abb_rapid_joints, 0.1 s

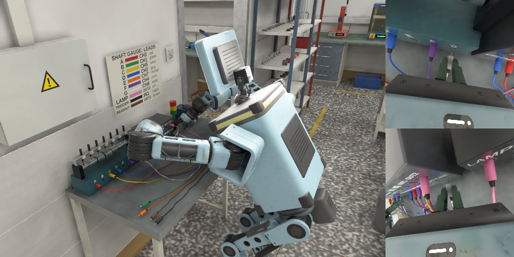R joints 130 49 -109 110 -110 38 -99, 598 -151 49, 50 42 -75, -1 -87 -50, 13. L joints 137 39 -113 108 -114 64 -104, 601 183 50, 50 0 -87, -1 -100 -1, 12. Torso joints 324. Base. Camera -298 1139 829, 47 -77 -44, -86 -51 -3
T_ROB_R: MoveAbsJ [130.5,48.5,-109.0,109.6,-110.5,38.5,-98.8], vmax, fine, tool0;
T_ROB_R: g_MoveTo 12.6;
T_ROB_L: MoveAbsJ [137.3,38.9,-113.3,107.7,-113.5,63.6,-103.8], vmax, fine, tool0;
T_ROB_L: g_MoveTo 12.2;
Set_torso [323.9];
Set_base [0.0,0.0,0.0];

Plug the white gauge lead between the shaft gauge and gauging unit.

T_ROB_R: MoveAbsJ [130.3,47.7,-108.8,108.0,-109.5,38.2,-100.0], vmax, fine, tool0;
T_ROB_R: g_MoveTo 0.2;
T_ROB_L: MoveAbsJ [136.9,38.3,-113.1,106.0,-113.1,63.1,-104.8], vmax, fine, tool0;
T_ROB_L: g_MoveTo 0.2;
Set_base [0.1,0.0,0.0];
